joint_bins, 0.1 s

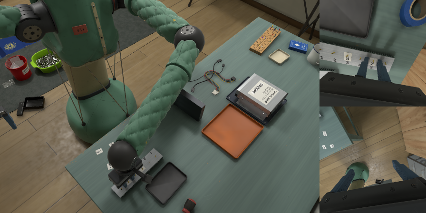R joints -6 118 16 116 118 -86 30, 592 -503 248, 0 0 -100, 0 -100 0, 110. L joints 98 2 -101 69 101 -82 77, 861 -210 26, 0 0 -100, 21 -98 0, 25. Torso joints 478. Camera 1177 -319 919, -47 35 -81, 57 82 3

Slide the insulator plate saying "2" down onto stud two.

128 128 128 128 128 128 128 255 128 128 128 128 128 128 128 52 128
